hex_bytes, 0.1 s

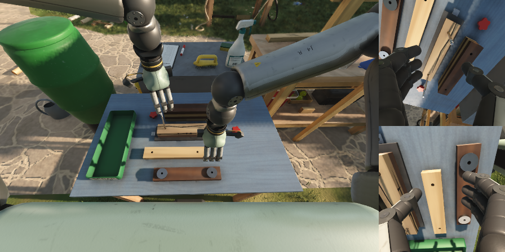R 83 519 242, 0 100 1, 1 1 -100, 64, tips 0 -42 145, 23 40 147, 0 40 147, -23 40 147. L -105 385 371, 0 100 0, -37 0 93, 63, tips 0 41 145, 23 -40 147, 0 -40 147, -23 -40 147. Base. Head 0 56. Camera 656, 0 83 56, 100 0 0

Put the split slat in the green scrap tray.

80980B8218008008007E18008008008008008008008008008008008006F47FB8447F58108E67E2800800800800800800800800800800800800800800800800800
